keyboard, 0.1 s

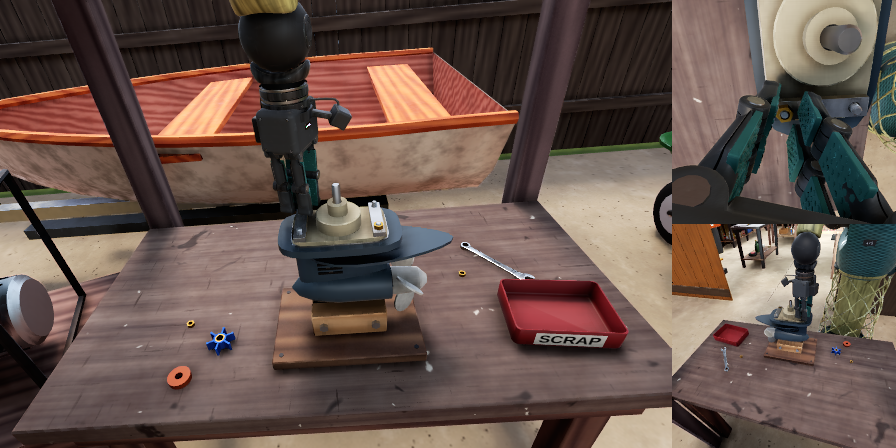R -78 291 504, 0 100 0, -32 0 -95, 19. Base. Camera 553, -4 56 83, 100 7 0

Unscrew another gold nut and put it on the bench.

> f2 e9
